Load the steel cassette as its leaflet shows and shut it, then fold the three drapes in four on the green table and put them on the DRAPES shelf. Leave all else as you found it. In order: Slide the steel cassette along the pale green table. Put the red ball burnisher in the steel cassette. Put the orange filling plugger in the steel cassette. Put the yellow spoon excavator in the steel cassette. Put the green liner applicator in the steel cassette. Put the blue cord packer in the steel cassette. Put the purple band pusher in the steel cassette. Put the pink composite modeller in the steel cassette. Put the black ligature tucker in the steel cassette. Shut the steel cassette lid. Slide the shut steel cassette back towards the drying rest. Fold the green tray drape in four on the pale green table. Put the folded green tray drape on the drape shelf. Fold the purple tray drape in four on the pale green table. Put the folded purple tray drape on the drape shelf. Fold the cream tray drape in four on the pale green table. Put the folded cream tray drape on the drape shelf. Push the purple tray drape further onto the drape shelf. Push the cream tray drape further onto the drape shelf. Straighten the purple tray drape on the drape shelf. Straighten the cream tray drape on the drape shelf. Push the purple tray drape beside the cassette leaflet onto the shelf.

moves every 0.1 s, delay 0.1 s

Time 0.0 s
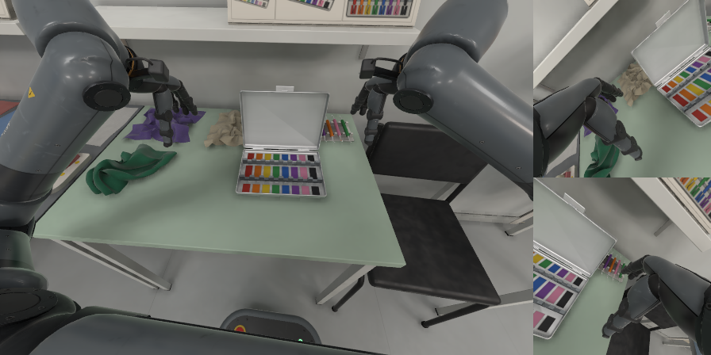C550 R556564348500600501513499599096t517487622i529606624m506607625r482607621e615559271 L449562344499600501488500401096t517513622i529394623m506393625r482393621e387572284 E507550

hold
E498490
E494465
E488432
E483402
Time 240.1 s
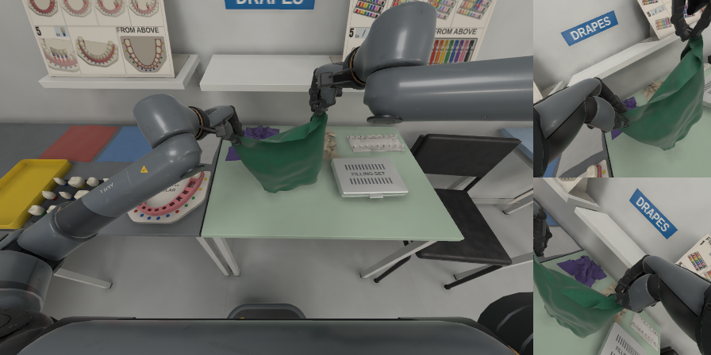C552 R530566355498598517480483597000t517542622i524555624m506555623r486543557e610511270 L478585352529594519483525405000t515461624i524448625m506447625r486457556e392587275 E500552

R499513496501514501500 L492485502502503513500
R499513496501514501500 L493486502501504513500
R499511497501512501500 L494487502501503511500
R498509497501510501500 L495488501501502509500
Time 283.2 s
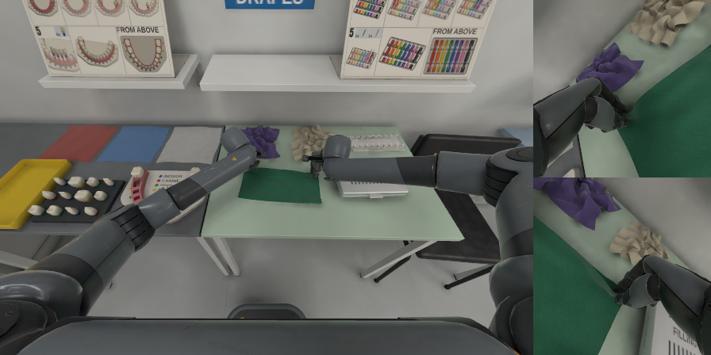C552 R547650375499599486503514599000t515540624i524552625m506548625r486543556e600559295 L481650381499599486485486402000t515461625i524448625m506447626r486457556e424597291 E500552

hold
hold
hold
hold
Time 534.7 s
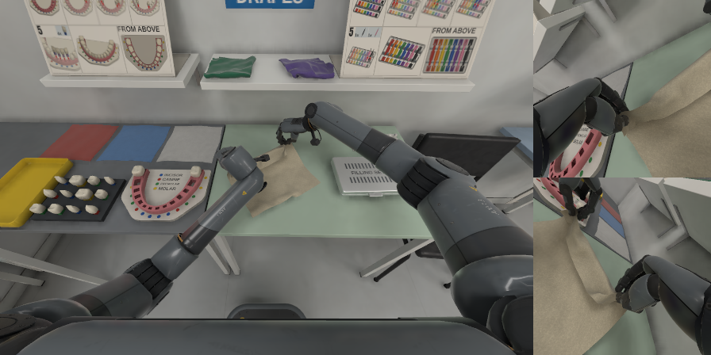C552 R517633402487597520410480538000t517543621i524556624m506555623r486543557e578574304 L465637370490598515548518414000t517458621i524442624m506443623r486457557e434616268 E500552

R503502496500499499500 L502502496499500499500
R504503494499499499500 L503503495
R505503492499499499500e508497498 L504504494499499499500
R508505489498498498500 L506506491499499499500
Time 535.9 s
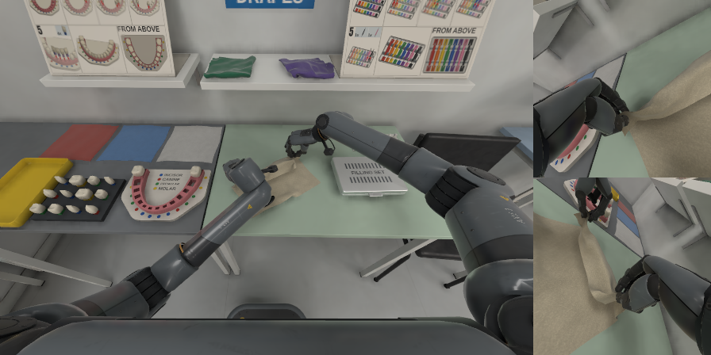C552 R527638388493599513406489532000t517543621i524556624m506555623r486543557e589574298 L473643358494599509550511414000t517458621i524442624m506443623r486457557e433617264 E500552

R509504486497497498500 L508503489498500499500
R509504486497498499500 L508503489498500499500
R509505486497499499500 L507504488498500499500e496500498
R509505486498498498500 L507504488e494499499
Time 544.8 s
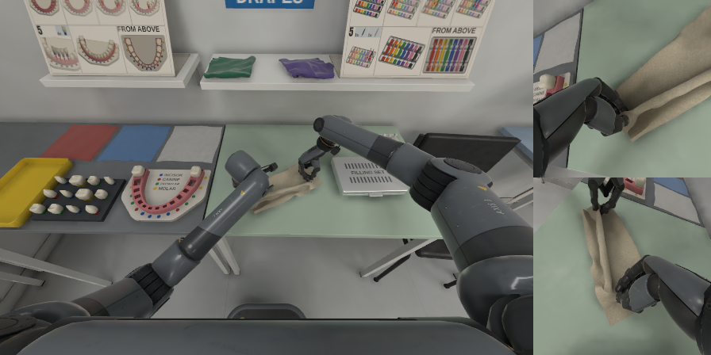C552 R542651370519593468407528526000t517544621i524557624m506555623r486543557e582573302 L484651344520593468541463416000t517458621i524442624m506443623r486457557e434617266 E500552

R498489504505500503500e511493497 L499491502504499503500
R497486505507499504500 L499488503506498504500
R495482507509499506500 L497485504507498505500
R494480508510499507500 L496483505508498505500
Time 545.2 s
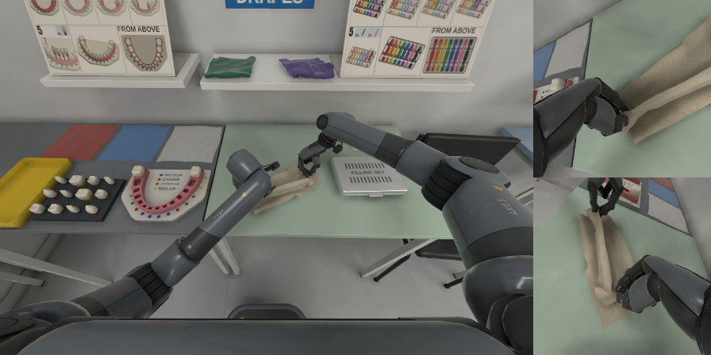C552 R540646373515596477406521527000t517544621i524557624m506555623r486543557e587571301 L483647346516596475544471415000t517458621i524442624m506443623r486457557e434617266 E500552

R493481511510499506500 L495484507508498505500
R492482513510499506500 L494486510507498505500
R490484515510500507500 L493487512507499505500
R490486515510500507500 L492488513507499505500
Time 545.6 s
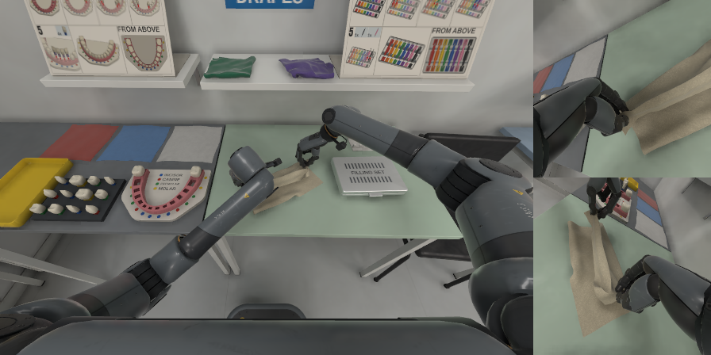C552 R537638379506600492404508528000t517543621i524556624m506555623r486543557e592570299 L481640350509599487548484414000t517458621i524442624m506443623r486457557e433616268 E500552

R490486515510499506500 L492489512507499505500
R490486515510499506500 L492490513507499504500
R489487516510499507500 L491492514506499504500
R489490517510499507500 L490494514505499504500
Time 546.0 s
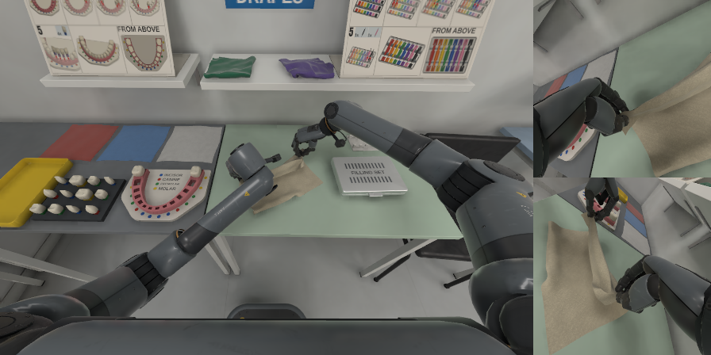C552 R532632386496600507404494527000t517543621i524556624m506555623r486543557e592570298 L477636356502600497549497413000t517458621i524442624m506443623r486457557e431614271 E500552

R489492518510500506500 L490495515505499503500e492494507
R489494518510500506500 L490496515505500502500
R489496516509500505500 L491498513504500502500
R491497513507500505500 L493499511503500502500
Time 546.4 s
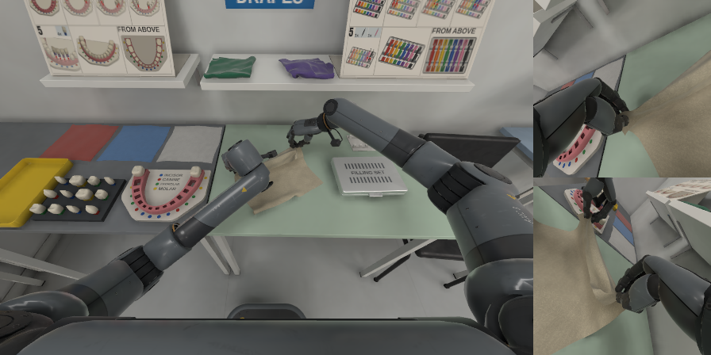C552 R527628394487597522405481525000t517543621i524556624m506555623r486543557e590572299 L473634363498600504550505414000t517458621i524442624m506443623r486457557e428612274 E500552

R494498510505500504500 L495499508502500501500
R496499507504501502500 L496499506
R497499503503500501500 L498499503501500500500
hold
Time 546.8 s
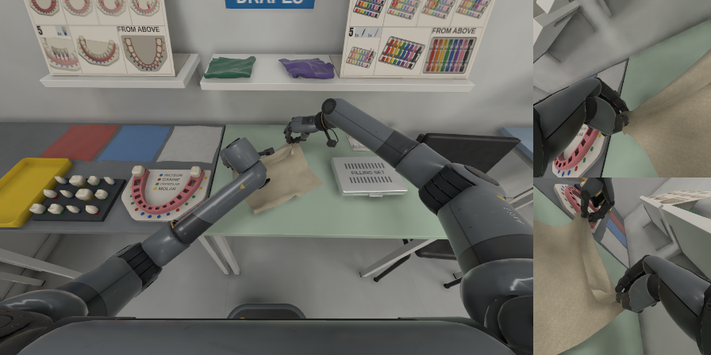C552 R524628398482594528406475524000t517543621i524556624m506555623r486543557e587575299 L470633366496600507550508414000t517458621i524442624m506443623r486457557e427611275 E500552

R500499500
hold
hold
hold
R500500501500501500500 L499501502
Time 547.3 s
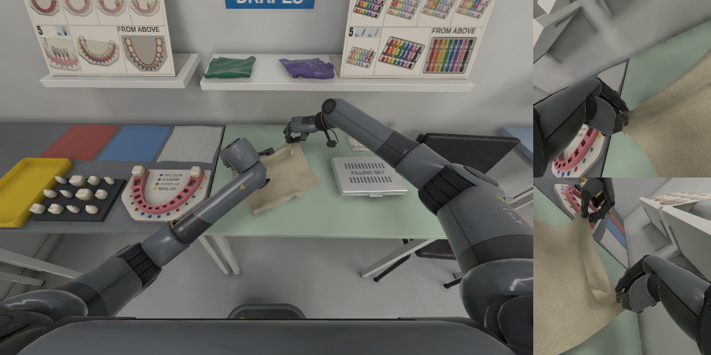C552 R524627398482594529406475523000t517543621i524556624m506555623r486543557e587575299 L470633366496600507550508414000t517458621i524442624m506443623r486457557e427611275 E500552

L498501505500500501500
R499501502 L496501508500501501500
R499502503499501501500 L496501509
R499502504499502501500 L495501510500501500500
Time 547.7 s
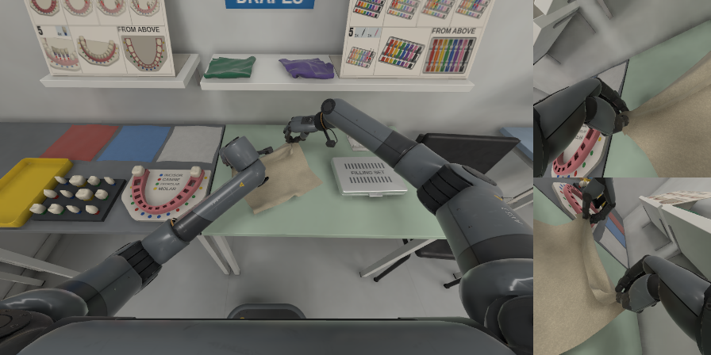C552 R524628399482594529406475524000t517543621i524556624m506555623r486543557e586575300 L469634369495600507549509413000t517458621i524442624m506443623r486457557e427610276 E500552

R499501503500502500500 L495501510500502500500
R499501502 L496501508
R500501501500501500500 L497501506500501501500
R500500501
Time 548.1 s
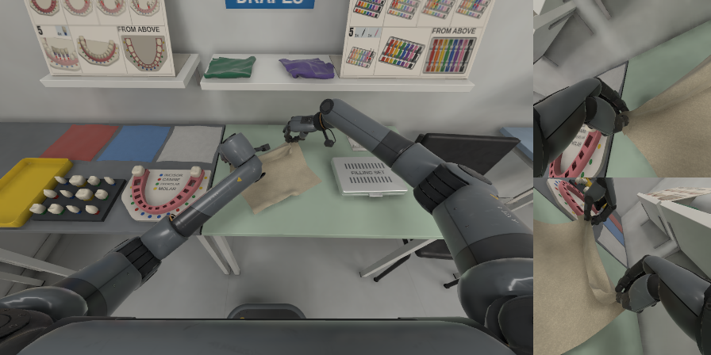C552 R524628401482594529407474526000t517543621i524556624m506555623r486543557e585575300 L467634373495600507548508412000t517458621i524442624m506443623r486457557e427609278 E500552

hold
hold
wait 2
R499500500500500501500 L499500501
R499501502e498498502 L498501503
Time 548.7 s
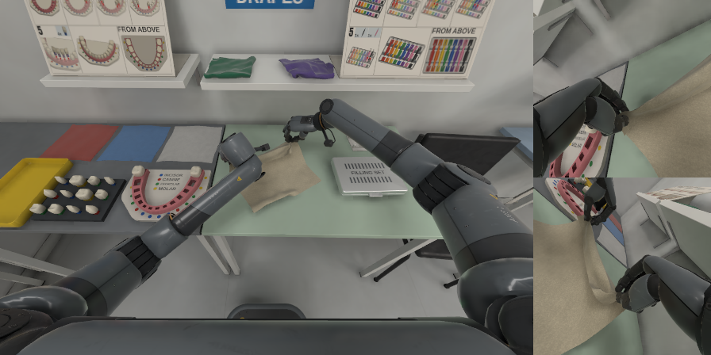C552 R524628401482594529407474527000t517543621i524556624m506555623r486543557e585575300 L467634373495600507547509412000t517458621i524442624m506443623r486457557e427609278 E500552

R498502503501500501500 L497501506501500500500
R497502505502501501500 L496501507
R496503506502501502500 L495502508502501501500
R496503506502501502500 L494503510
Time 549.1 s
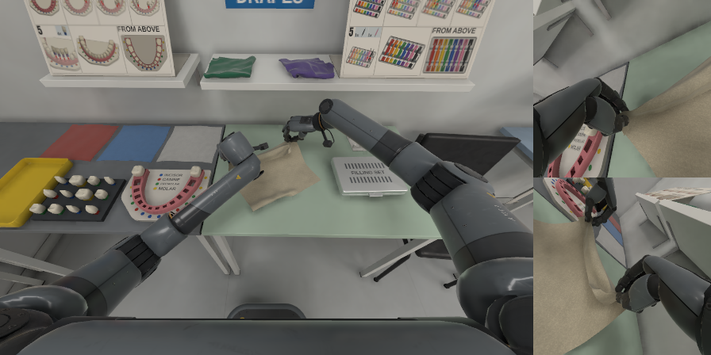C552 R523629402481593530408472527000t517543621i524556624m506555623r486543557e583575301 L466635375495600508547509412000t517458621i524442624m506443623r486457557e427608279 E500552

R495503506502501502500 L494503511
R496503507503501502500 L494503510502500500500
R496503506 L495503509502501501500
R497502505502501501500 L496502507
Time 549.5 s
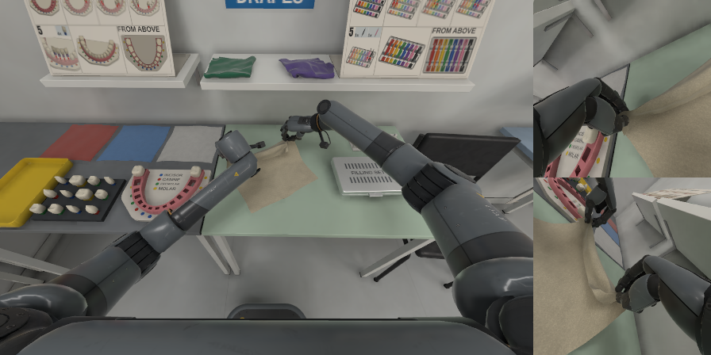C552 R521630405478592534409468527000t517543621i524556624m506555623r486543557e580577302 L463636380494599510546512412000t517458621i524442624m506443623r486457557e426607280 E500552

R497501504 L497501506501500500500
R498501502501500501500 L498501504
R499500501 L499500502501500500500
hold
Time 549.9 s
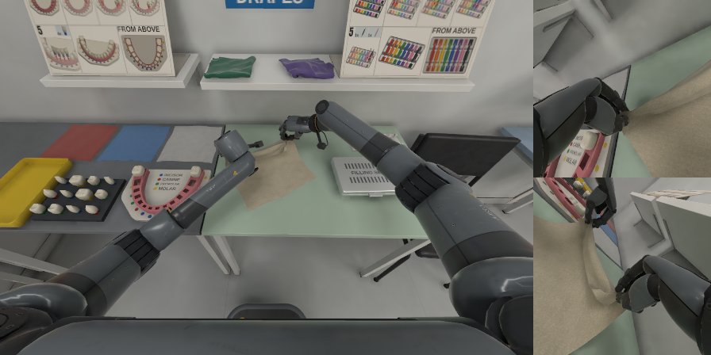C552 R520631407477591535410467527000t517543621i524556624m506555623r486543557e578577303 L462637383493599511546513412000t517458621i524442624m506443623r486457557e426607281 E500552

hold
hold
hold
R502500498499500499500 L501500497
R503501495498500498500 L503499494499500500500
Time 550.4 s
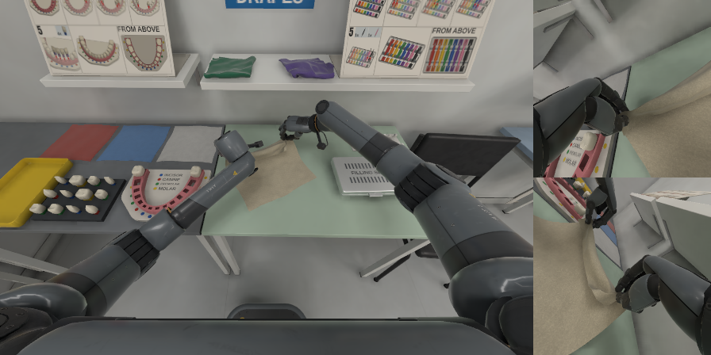C552 R519631407477591535410467527000t517543621i524556624m506555623r486543557e577577303 L462637383493599512546514412000t517458621i524442624m506443623r486457557e426607281 E500552

R505501492497499498500 L505499490498500499500
R507502490496499497500 L507498488497499498500e499501498
R508503487495499496500 L508498485496499498500
R509504485494499495500 L509498482496499498500
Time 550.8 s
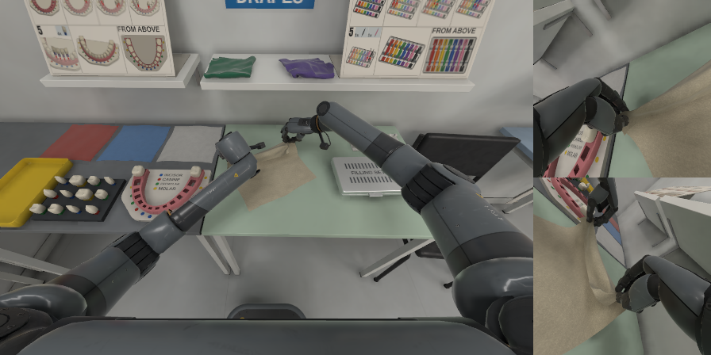C552 R522632403481593531408472528000t517543621i524556624m506555623r486543557e580577302 L464636378495599509547510412000t517458621i524442624m506443623r486457557e426607280 E500552

R510504484494498494500 L510500481496499498500
R510503484495498493500 L510500481496500498500
R509504484495499493500 L511500481496500498500
R508504484495499493500e511491498 L510502481496500498500
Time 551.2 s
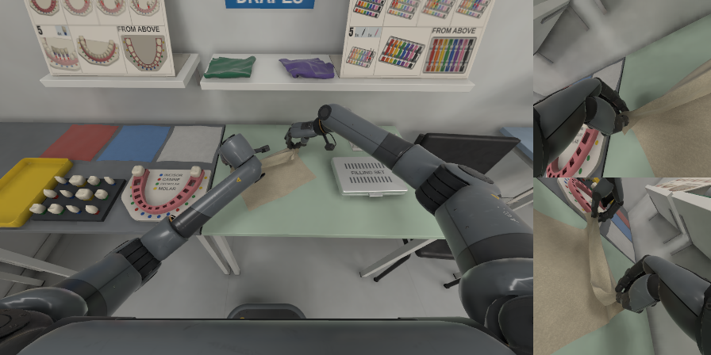C552 R526634396489597523405483527000t517543621i524556624m506555623r486543557e586575300 L469636370498600503547504412000t517458621i524442624m506443623r486457557e427609277 E500552

R509504484495499492500 L510502482497500498500
R509503485496499492500 L511503481496500498500
R508504484496499492500 L511503481496500498500
R509504484495499492500 L510503482496500498500
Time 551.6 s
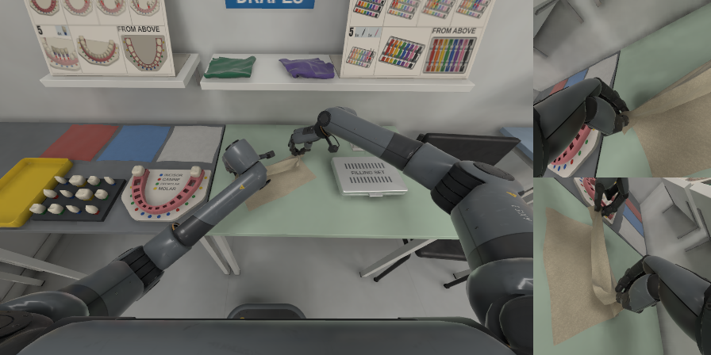C552 R531636389500599516404496527000t517543621i524556624m506555623r486543557e591572299 L474638361501600498547497412000t517458621i524442624m506443623r486457557e428612274 E500552

R509504485495499492500 L510504482496500498500
R508505485496499491500 L511504482496500498500
R508505484496499491500 L511505482496500498500
R509506484495498492500 L511505482496500497500
